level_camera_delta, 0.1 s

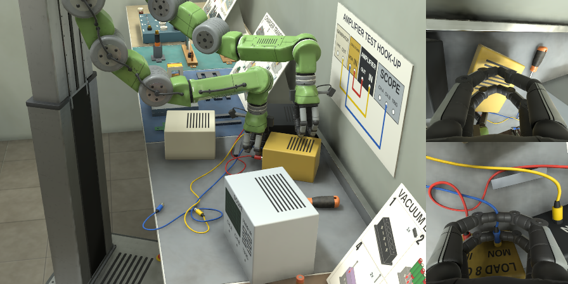R 135 982 1697, 1 100 7, 33 -7 94, 0, tips 19 -6 129, 18 4 129, -18 10 129, -18 -11 129. L 281 888 1640, 4 96 -29, 12 -29 -95, 0, tips 18 6 143, 18 -4 144, -18 -4 142, -18 6 142. Base. Camera 1014, 0 49 87, 100 0 0

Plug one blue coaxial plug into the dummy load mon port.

R498500501500500500512t500489501i500512501m500506502r500495502 L500500500500500500500t500483488i500527480m500525483r500475483 B500500500
